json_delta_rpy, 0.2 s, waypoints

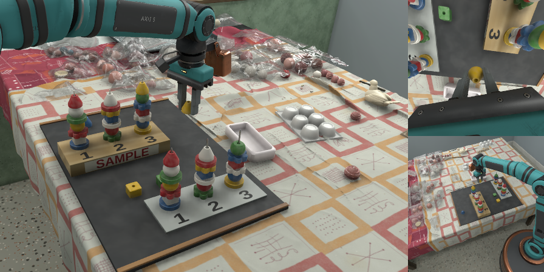R 642 412 145, 0 1 -100, -54 84 0, 31. Camera 337 -487 636, 31 80 -52, 94 -33 7

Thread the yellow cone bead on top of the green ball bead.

{"arm": {"position": {"x": 26.7, "y": -66.5, "z": 23.6}, "rotation": {"roll": -0.4, "pitch": -0.1, "yaw": 0.0}, "grip": 0.21}}
